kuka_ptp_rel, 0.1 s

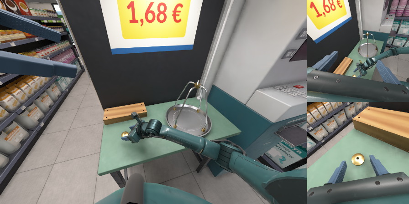R joints 39 20 -64 98 -143 48 8, 482 80 35, 42 65 -63, 84 -54 0, 66. L joints 82 50 -18 132 -83 88 10, 343 129 487, 57 -69 -45, -82 -46 -34, 110. Torso joints 346. Base. Camera 115 -12 527, 78 -11 -61, -14 -99 0

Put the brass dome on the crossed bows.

R: PTP_REL {A1 0.12, A2 -0.90, A3 -0.18, A4 -1.56, A5 0.00, A6 -0.65, A7 -0.43}
L: PTP_REL {A1 0.05, A2 -0.03, A3 -0.04, A4 0.01, A5 -0.02, A6 0.01, A7 0.04}
